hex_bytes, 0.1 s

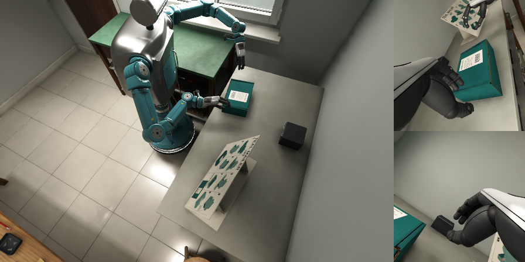R 114 885 682, 76 64 -6, 62 -75 -24, 26, tips 15 26 124, 21 67 125, 4 67 125. L 224 879 1012, 3 98 -17, -17 17 97, 41, tips 15 -19 124, 21 -75 125, 4 -75 125. Base. Camera 1805, -5 86 51, 100 6 0

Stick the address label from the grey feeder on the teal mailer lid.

done
